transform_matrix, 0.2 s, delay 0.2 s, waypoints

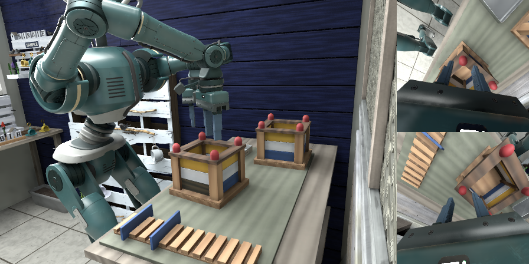R 481 -75 229, 0 0 -100, -78 62 0, 43. L 358 85 214, 0 1 -100, 93 36 1, 43. Base. Camera 820 -773 451, -47 84 -27, 88 47 -6
right matrix: -0.621 -0.784 -0.001 0.481 -0.784 0.621 0.003 -0.075 -0.002 0.003 -1.000 0.229; gripper: 0.043
left matrix: -0.362 0.932 0.004 0.358 0.932 0.362 0.007 0.085 0.005 0.006 -1.000 0.214; gripper: 0.043
base: 0.000 0.000 0.000

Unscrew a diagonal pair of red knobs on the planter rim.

right matrix: -0.617 -0.787 -0.001 0.480 -0.787 0.617 0.002 -0.075 -0.001 0.001 -1.000 0.230
left matrix: -0.242 0.970 0.005 0.359 0.970 0.242 0.006 0.081 0.005 0.006 -1.000 0.200
